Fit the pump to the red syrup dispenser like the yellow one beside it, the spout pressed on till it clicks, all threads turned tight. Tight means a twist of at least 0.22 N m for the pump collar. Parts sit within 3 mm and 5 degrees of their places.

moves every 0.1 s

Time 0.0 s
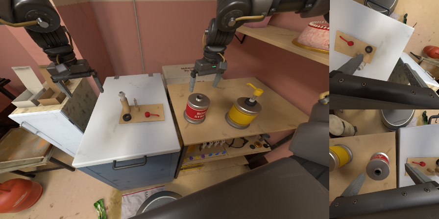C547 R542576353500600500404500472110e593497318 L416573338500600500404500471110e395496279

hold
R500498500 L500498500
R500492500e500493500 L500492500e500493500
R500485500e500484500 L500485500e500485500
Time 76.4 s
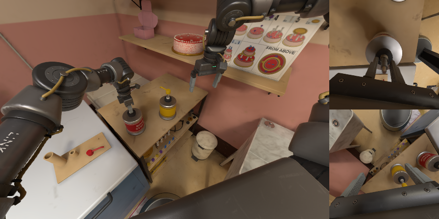C547 R542576353500600500404500472110e593497318 L442628367500600500550500414032e429542307

L487490490500497500500
L478498482500495500500
L468505475500493499500
L461509469499492499500
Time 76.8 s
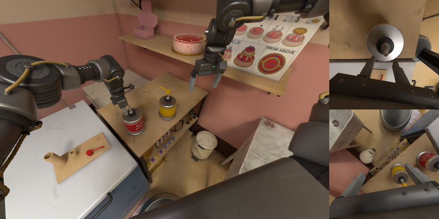C547 R542576353500600500404500472110e593497318 L434626360500600500556501417048e413538304

L457512465499492500500
L458514465500492500500
L460516466500492500500
L460518467500492500500
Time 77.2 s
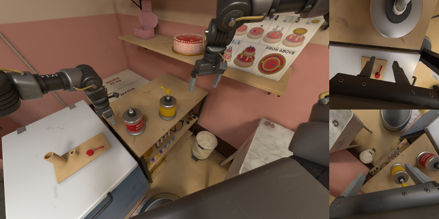C547 R542576353500600500404500472110e593497318 L416632346500600500565500424048e389539296

L461521467499492500500
L461523468499492500500
L462527469500492500500
L462528470500492500500
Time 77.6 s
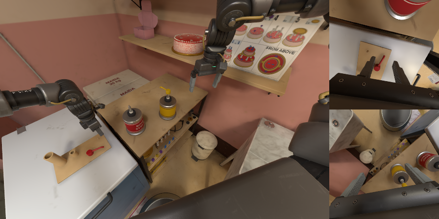C547 R542576353500600500404500472110e593497318 L400641333500600500574500432048e373545285

L464529470500493500500
L465528471500493500500
L468528473500493500500
L472526477500494500500
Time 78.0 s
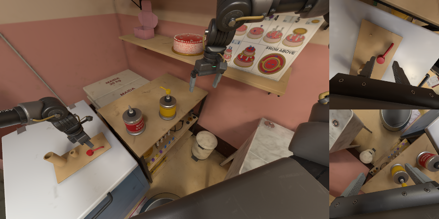C547 R542576353500600500404500472110e593497318 L385654321500600500581500441048e361553274

L482523485500496500500
L491518493
L498510498
L500503500
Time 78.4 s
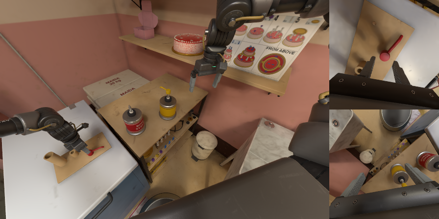C547 R542576353500600500404500472110e593497318 L380662316500600500583500444048e358557271

hold
hold
L500505500
L501511500
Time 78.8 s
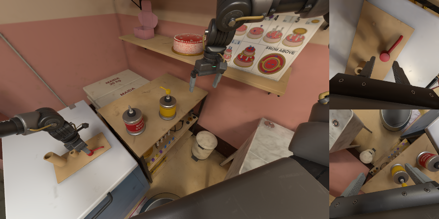C547 R542576353500600500404500472110e593497318 L380662316500600500583500444048e358558271

L501520500
L501526500e506513505
L501523499
L501515499
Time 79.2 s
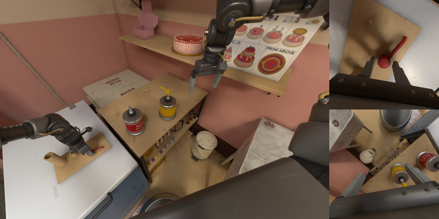C547 R542577353500600500404500472110e593497318 L380672316500600500582500443048e361563273

L500508499
hold
hold
L500499500500500500477
hold
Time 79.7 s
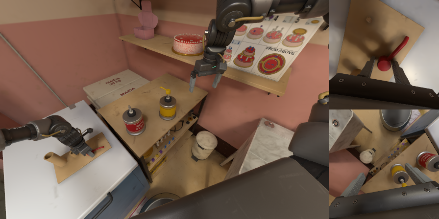C547 R542577353500600500404500472110e593497319 L380674316500600500583500444048e361565273

hold
hold
hold
hold
hold
L500500500500500500492
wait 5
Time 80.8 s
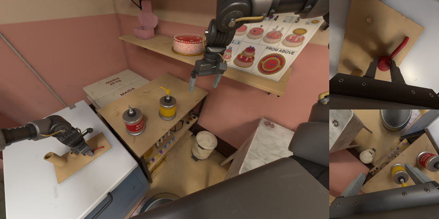C547 R542577353500600500404500472110e593497318 L380674316500600500583500444033e361565273

L501492501
L503482502500501500500
L510472508500505500500
L517465513500509500500
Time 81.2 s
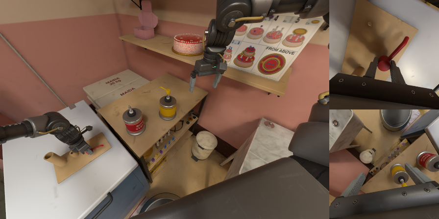C547 R542577353500600500404500472110e593497319 L382667318500600500581500441033e361561273

L523460519500512500500
L527459522499513500500
L529458523499514500500
L528457523500514500500
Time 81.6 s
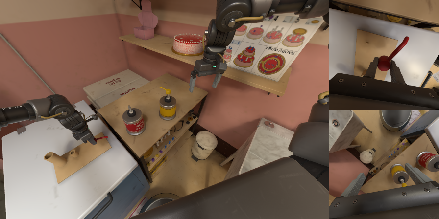C547 R542577353500600500404500472110e593497318 L393650326500600500568500427033e367550280

L528457523500514500500
L528458522500514500500
L529459523500515500500
L530462525500515500500
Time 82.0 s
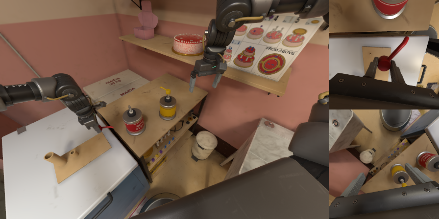C547 R542577353500600500404500472110e593497319 L403634335500600500554500416033e376538287

L533464527500516500500e537474519
L534467528500517500500
L536470529500518500500
L537474530500518500500
